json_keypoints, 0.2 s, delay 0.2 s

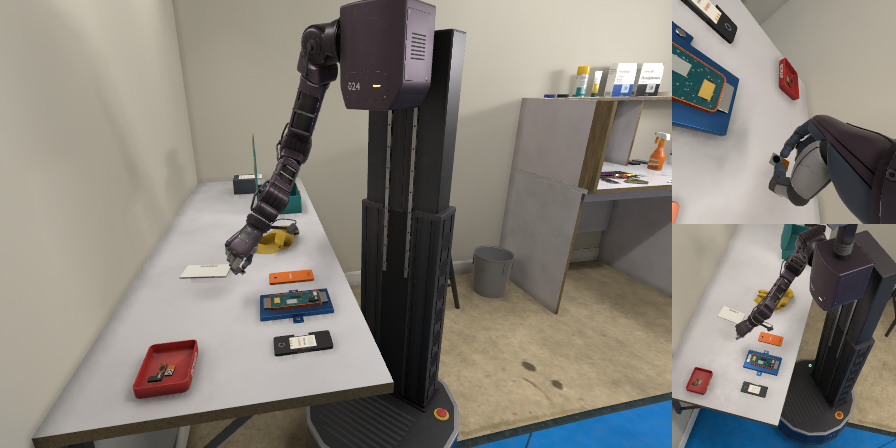R 364 -207 828, 9 -35 -93, 97 25 0, 3, tips 15 27 90, 16 48 92, 6 37 53, -9 35 47, -18 35 43. Base. Camera 858 509 1257, -73 -59 -34, -63 78 -1
{"arm": {"points": [353.0, -165.3, 939.4, 353.0, -210.3, 827.6, 375.6, -204.4, 827.6], "thumb": [14.9, 26.7, 90.5], "index": [15.9, 47.8, 91.9], "middle": [5.7, 37.4, 53.2], "ring": [-8.5, 35.3, 47.1], "little": [-18.2, 34.6, 42.8]}, "base": [0.0, 0.0, 0.000]}

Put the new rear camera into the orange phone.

{"arm": {"points": [353.4, -148.6, 934.8, 349.7, -174.3, 817.2, 369.8, -174.7, 818.3], "thumb": [15.4, 31.3, 88.3], "index": [16.6, 43.4, 89.6], "middle": [5.7, 37.5, 53.2], "ring": [-8.7, 35.1, 47.3], "little": [-17.9, 34.6, 42.7]}, "base": [-0.1, 0.2, 0.000]}
